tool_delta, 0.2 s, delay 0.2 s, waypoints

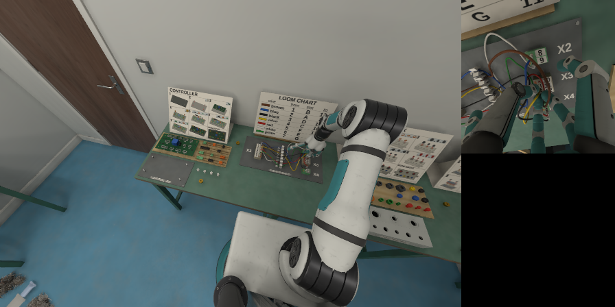R 462 828 549, 0 100 0, 12 0 -99, 9, tips 0 -10 147, 59 -19 147, 8 11 147, -8 11 147, -110 -35 131. Base. Camera 1760, 0 83 55, 100 0 0

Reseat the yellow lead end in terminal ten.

R501501505500500514499t500500500i500500500m500500500r500501500l499500499 B500500500
